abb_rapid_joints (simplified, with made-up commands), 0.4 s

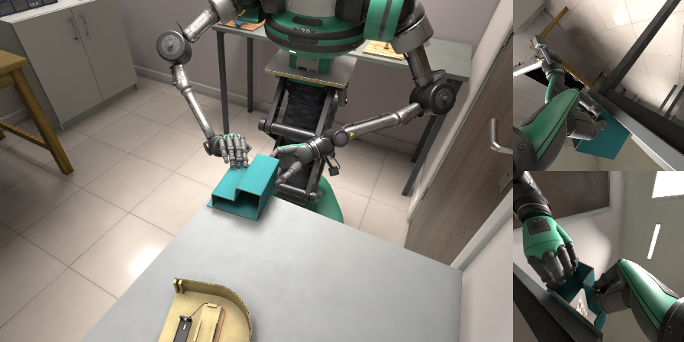R joints 59 40 -113 85 -110 -76 150, 469 -37 853, 77 63 -11, -10 28 95, 0, tips 15 37 124, 22 51 126, 4 47 123, -13 47 122, -28 49 110. L joints 4 41 -42 115 -3 -10 -76, 463 56 823, 99 -12 -2, 12 91 40, 0, tips 17 -40 125, 22 -55 127, 4 -48 124, -12 -43 120, -27 -48 109. Torso joints 260. Base. Camera 1034 248 1405, -68 -29 -67, -40 92 1
T_ROB_R: MoveAbsJ [59.2,40.0,-113.4,84.7,-110.4,-76.1,150.2], v10, fine, tool0;
T_ROB_R: g_MoveTo 0.0;
T_ROB_R: Set_thumb [15.0,37.1,123.9];
T_ROB_R: Set_index [21.9,51.2,126.0];
T_ROB_R: Set_middle [3.8,46.6,123.2];
T_ROB_R: Set_ring [-12.9,46.9,121.9];
T_ROB_R: Set_little [-27.9,49.3,109.6];
T_ROB_L: MoveAbsJ [3.8,40.9,-41.8,114.7,-3.3,-10.2,-76.4], v10, fine, tool0;
T_ROB_L: g_MoveTo 0.0;
T_ROB_L: Set_thumb [17.2,-39.8,124.5];
T_ROB_L: Set_index [21.6,-54.7,126.7];
T_ROB_L: Set_middle [4.5,-48.5,124.4];
T_ROB_L: Set_ring [-12.0,-43.0,119.9];
T_ROB_L: Set_little [-27.4,-47.6,108.6];
Set_torso [259.9];
Set_base [0.0,0.0,0.0];

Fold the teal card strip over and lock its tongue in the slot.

T_ROB_R: MoveAbsJ [58.6,38.9,-113.6,82.9,-110.9,-76.5,150.9], v20, fine, tool0;
T_ROB_R: Set_thumb [15.3,67.7,109.7];
T_ROB_R: Set_index [18.2,28.8,114.9];
T_ROB_R: Set_middle [5.1,37.8,118.4];
T_ROB_R: Set_ring [-12.9,46.8,121.9];
T_ROB_R: Set_little [-27.8,49.3,109.6];
T_ROB_L: MoveAbsJ [4.5,41.1,-42.4,114.5,-3.0,-10.4,-76.4], v10, fine, tool0;
T_ROB_L: Set_thumb [11.2,-70.9,108.5];
T_ROB_L: Set_index [18.6,-28.7,114.2];
T_ROB_L: Set_middle [4.6,-46.5,123.4];
T_ROB_L: Set_ring [-11.9,-43.7,119.8];
T_ROB_L: Set_little [-27.6,-48.3,109.0];
Set_base [0.1,-0.1,0.0];
